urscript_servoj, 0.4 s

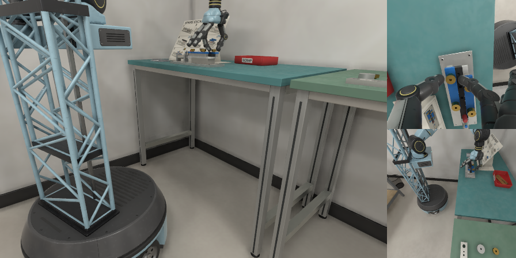R joints -26 57 -76 113 62 66 133, 589 -268 945, 0 -1 -100, -86 51 0, 31, tips 0 -29 175, 30 125 157, 0 25 178, -30 125 157. Torso joints 480. Base. Camera -510 -825 951, 80 49 -35, 53 -85 1
servoj([-0.4523, 0.9870, -1.3340, 1.9780, 1.0838, 1.1537, 2.3275])
rq_move(204)
set_thumb([0.000, -0.029, 0.175])
set_index([0.030, 0.125, 0.157])
set_middle([0.000, 0.025, 0.178])
set_ring([-0.030, 0.125, 0.157])
set_torso([0.480])
set_base([0.000, 0.000, 0.0000])

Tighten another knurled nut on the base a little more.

servoj([-0.4624, 0.9681, -1.3570, 1.9697, 1.0562, 1.1720, 2.3420])
set_thumb([0.000, -0.028, 0.176])
set_index([0.030, 0.126, 0.157])
set_middle([0.000, 0.026, 0.178])
set_base([0.000, 0.000, -0.0001])
